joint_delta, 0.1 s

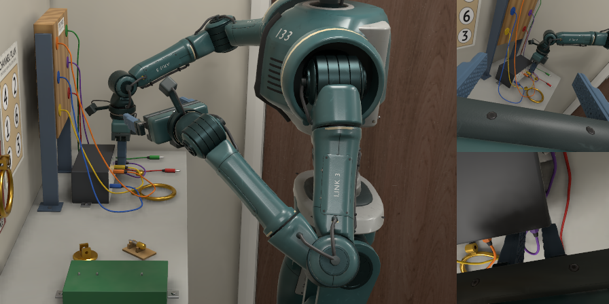R joints 70 60 -94 83 -98 67 -155, 474 -388 47, 2 0 -100, 1 -100 0, 21. L joints -2 30 -1 140 -96 54 -22, 364 84 329, 42 -90 -7, -89 -43 17, 110. Torso joints 508. Base. Camera 307 1507 763, -6 -94 -34, -100 5 4

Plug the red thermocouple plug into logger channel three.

R517518494528498501515500 L500500501501500500501500 B500500500
